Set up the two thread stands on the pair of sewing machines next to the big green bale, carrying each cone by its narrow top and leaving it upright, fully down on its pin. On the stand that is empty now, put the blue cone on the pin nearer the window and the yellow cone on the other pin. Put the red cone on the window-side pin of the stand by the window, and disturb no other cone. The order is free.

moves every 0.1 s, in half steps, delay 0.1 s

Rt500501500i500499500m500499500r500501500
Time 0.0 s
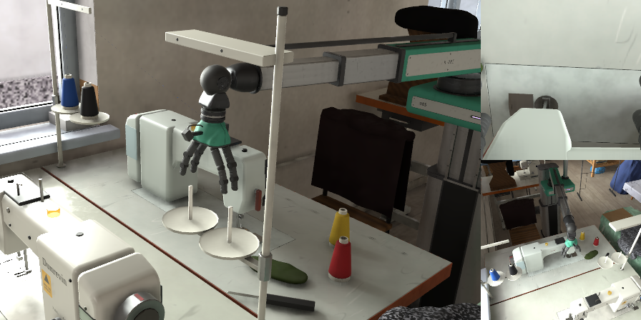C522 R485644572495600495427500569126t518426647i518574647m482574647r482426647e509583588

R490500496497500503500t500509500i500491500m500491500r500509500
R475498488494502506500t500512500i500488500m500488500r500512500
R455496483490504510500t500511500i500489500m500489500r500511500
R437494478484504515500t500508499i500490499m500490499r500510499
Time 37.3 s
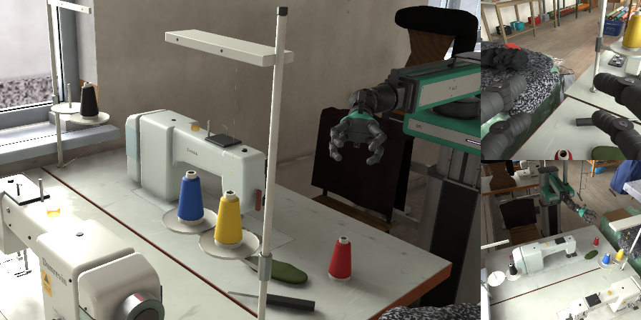C522 R569614549476521405403500524055t518464647i518535647m482536647r482465646e602602624

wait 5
R500502500
R500508500e500508500
R500518500e500520500
R500530500e500530500
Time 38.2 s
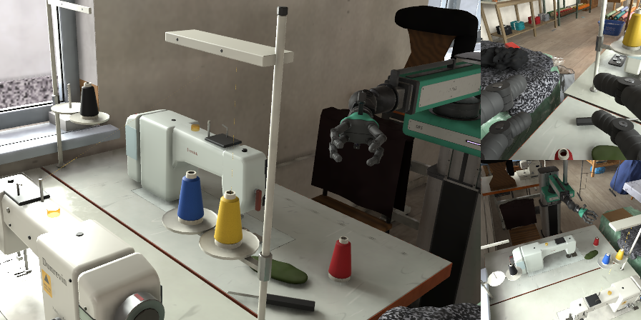C522 R569616550476521405403500524055t518464647i518535647m482536647r482465646e602602624

R500540500e500538500
R500548500e499542499
R500554500e499544499
R500556500e499542499
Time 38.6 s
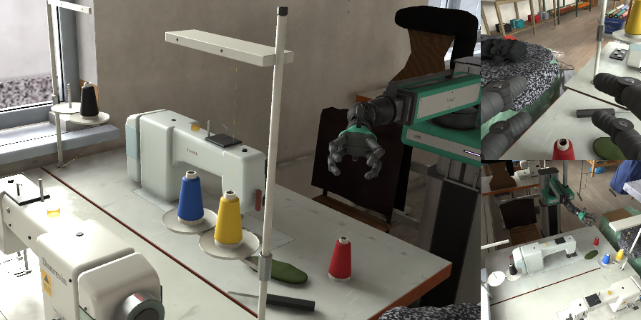C522 R569625550476521405403500524055t518464647i518535647m482536647r482465646e602610624

R500554500e499542499
R500548500e500542500
R500546500e500542500
R500550500e499542499
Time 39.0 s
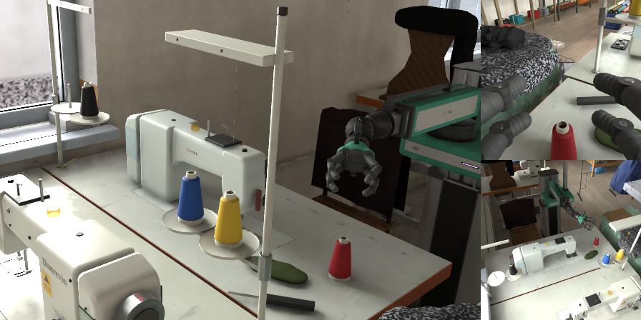C522 R569635550477522405403500524055t518464647i518535647m482536647r482465646e602620624

R500550500e499542499
R500548500e500542500
R500550500e500542500
R500548500e500542500
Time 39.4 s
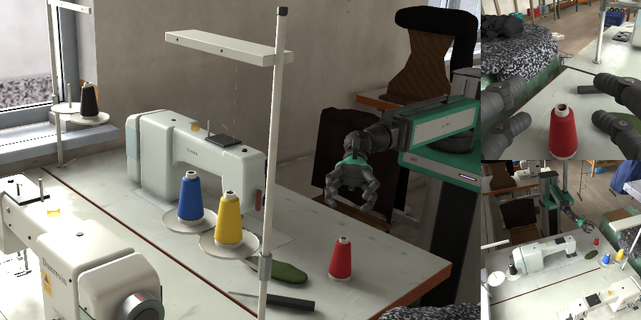C522 R569645550477522405403500524055t518464647i518535647m482536647r482465646e602630624

R500548500e500542500
R500548500e500542500
R500550500e500542500
R500548500e500542500
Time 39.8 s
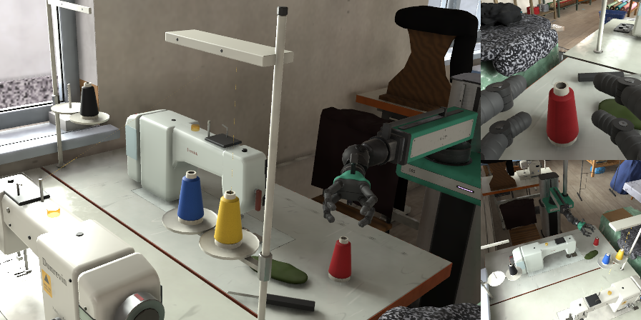C522 R569655550476522405403500524055t518464647i518535647m482536647r482465646e602640624

R500548500e500542500
R500544500e500542500
R500536500e499542501
R500524500e500530500
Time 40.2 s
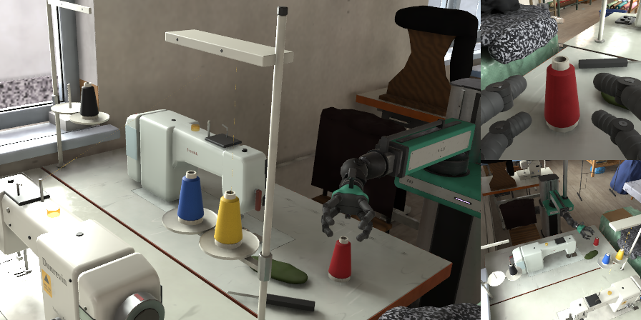C522 R569665550476522405403500524055t518464647i518535647m482536647r482465646e602650624

R500512500
hold
hold
hold
